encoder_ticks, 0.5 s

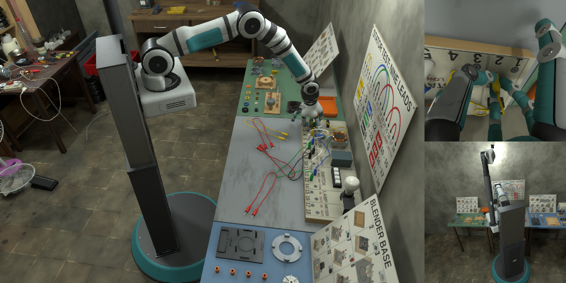R joints 7 69 75 12 25 -38, 722 -55 46, 21 7 -98, 92 34 22, 7, tips 0 -9 142, 89 -29 145, 8 9 143, -8 10 144, -96 -31 143. Torso joints 840. Base. Camera -13 -1097 1017, 17 74 -66, 96 -28 -7
2125,2836,2898,2190,2332,1619,7,0,-9,142,89,-29,145,8,9,143,-8,10,144,-96,-31,143,840,0,0,2048

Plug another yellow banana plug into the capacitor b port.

2126,2831,2901,2189,2338,1620,33,0,-25,147,113,-36,129,14,20,147,-14,21,147,-113,-37,129,840,0,0,2048
